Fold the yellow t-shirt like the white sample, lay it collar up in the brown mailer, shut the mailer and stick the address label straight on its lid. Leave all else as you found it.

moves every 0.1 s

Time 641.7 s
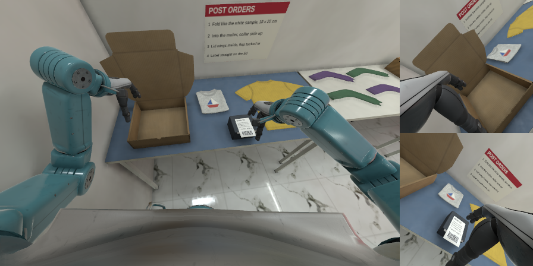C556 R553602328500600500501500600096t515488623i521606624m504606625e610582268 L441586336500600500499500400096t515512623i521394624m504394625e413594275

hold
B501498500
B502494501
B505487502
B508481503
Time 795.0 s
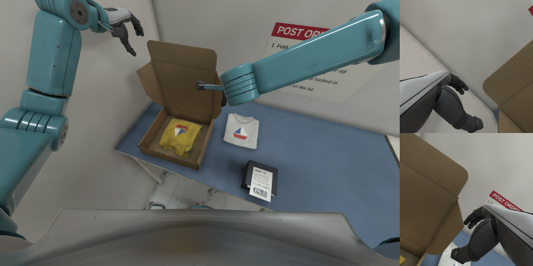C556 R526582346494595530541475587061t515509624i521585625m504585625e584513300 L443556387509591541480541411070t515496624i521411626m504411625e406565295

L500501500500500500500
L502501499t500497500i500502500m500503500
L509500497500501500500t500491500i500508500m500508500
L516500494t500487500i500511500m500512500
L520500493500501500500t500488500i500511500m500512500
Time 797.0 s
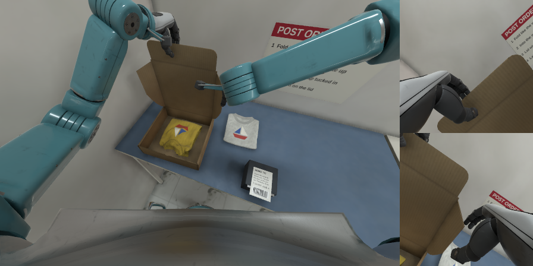C556 R526582346494595530542475587061t515509624i521585625m504585625e583513300 L479555374513591540473542413029t515475624i521431626m504431625e422569300

L512499496500501500500
hold
L501500500
hold
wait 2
Lt500497500i500503500m500502500
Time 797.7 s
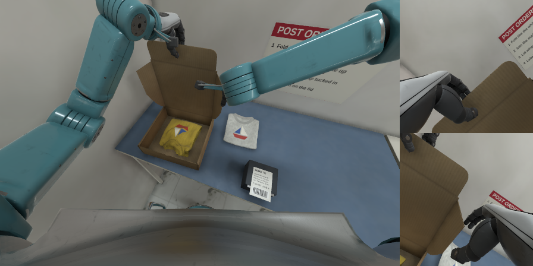C556 R525582346494595530542475587061t515509624i521585625m504585625e583513300 L482555373513591540472542414029t515475624i521431626m504431625e424569300

Lt500494500i500506500m500504500
Lm500504500
Lt500495500i500506500m500504500
Lt500496500i500506500m500504500
Lt499496500i500506500m500504500
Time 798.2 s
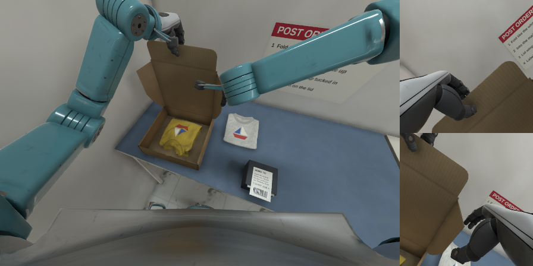C556 R526582346494595530542475587061t515509624i521585625m504585625e583513300 L482555373513591540472542414016t516469624i521439626m504436625e424569300

Lt499496500i500506500m500504500
Lt500496500i500506500m500504500
Lt500495500i500506500m500504500
Lt500495500i500506499m500505500
Lt500495500i500503499m500505500
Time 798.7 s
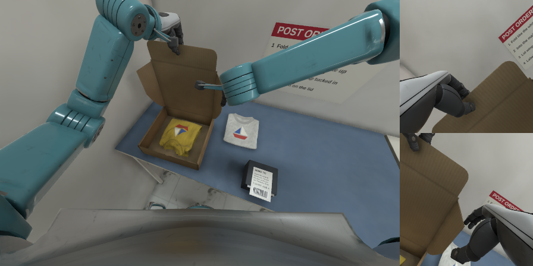C556 R526582346494595530542475587061t515509624i521585625m504585625e583513300 L482555373513591540472542414004t515463625i521446626m504442625e424569300

Lt500500499i500502499m500505500
Lm500505500
Lt500493498i499504498m500501499
Lt501482495i499510496m500502498
Lt503473490i498515494m500505497
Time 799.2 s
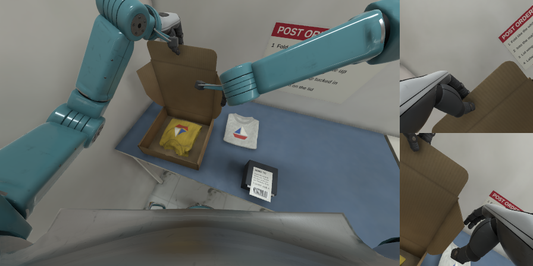C556 R526582346494595530542475587061t515509624i521585625m504585625e583513300 L482555373513591540472542414000t515462624i521447625m504446625e424569300

Lt503472488i498518492m500507496
Lt503474489m500508496
Li499519491
hold
hold
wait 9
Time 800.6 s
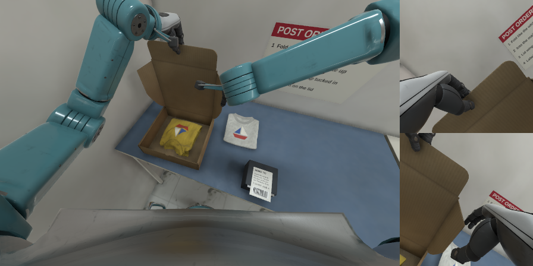C556 R526582346494595530542475587061t515509624i521585625m504585625e583513300 L482555373513591540472542413000t515460625i523448626m504447625e424568300

R501500500 L499500499505500499500
R502500499 L499500497508500498500
R502500499 L498500497510500497500
R502499499 L498500497510500497500
R503500499 L499501497510500497500
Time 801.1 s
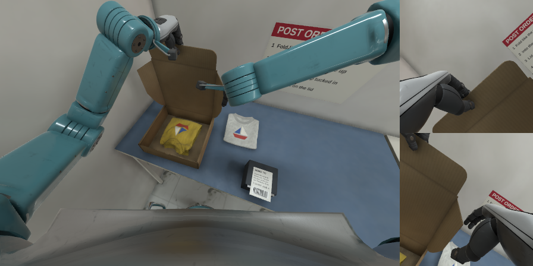C556 R526582346494595530542475587061t515509624i521585625m504585625e584513300 L482555372516584552475554420000t515460625i523448626m504447625e422574297

R503500499e501497498 L499502497510500497500e490513489
L499503497511500497500
R502500499 L499503497511500497500
L499504497511501497500
R503500499 L499504497510501497500
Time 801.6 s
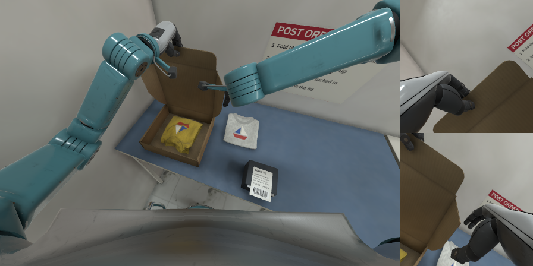C556 R528582345494595530542475587061t515509624i521585625m504585625e585512299 L481556371521572566478569431000t515460625i523447626m504446625e418581291

R503500499 L499505497510500497500
L499506498511500497500
R502500500 L499508499512500496500
R502500499 L499509499512500496500
R502500499 L500511499512500496500
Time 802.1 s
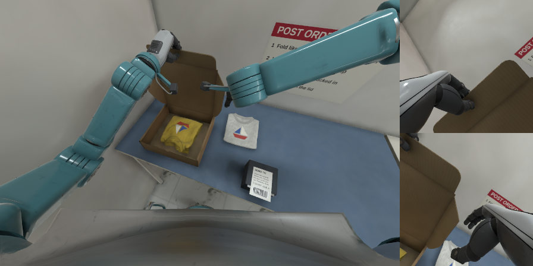C556 R529582345494595530542475587061t515509624i521585625m504585625e586512299 L481557370525557579483582446000t515460625i523447626m504446625e417590282

R502500500 L500512500513500496500
R503501500 L500514500513500496500
L500514500511500497500t502475489i496520490m501509495
L500511501507500498500
L501508502
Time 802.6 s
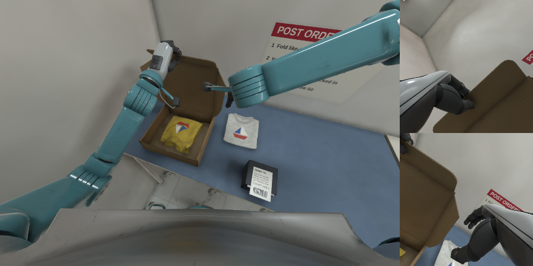C556 R530582345494595530542475587061t515509624i521585625m504585625e587512299 L481560370528539587488592463000t515459624i523447626m504446625e422600272

hold
hold
hold
Le506503497
Le518508493
R501500500 Le527512490
